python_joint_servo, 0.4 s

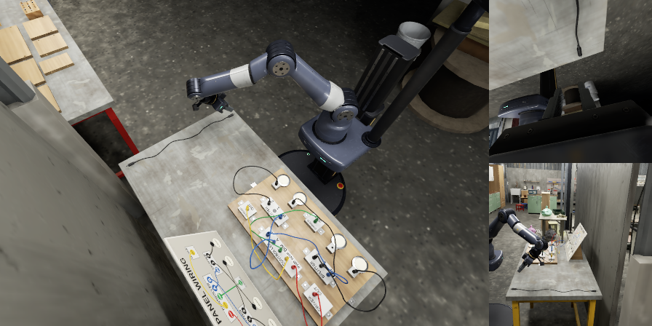R joints 37 58 52 -20 103 -32, 402 -348 134, -63 4 -78, -6 -100 -1, 31. Torso joints 530. Base. Camera 841 326 1008, -32 -39 -87, -80 60 3
arm.servo_j([0.639, 1.017, 0.905, -0.356, 1.802, -0.562])
arm.gripper.move(0.031)
torso.move(0.530)
base.move(0.000, 0.000, 0.000)

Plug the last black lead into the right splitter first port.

arm.servo_j([0.688, 1.216, 0.804, -0.438, 1.771, -0.573])
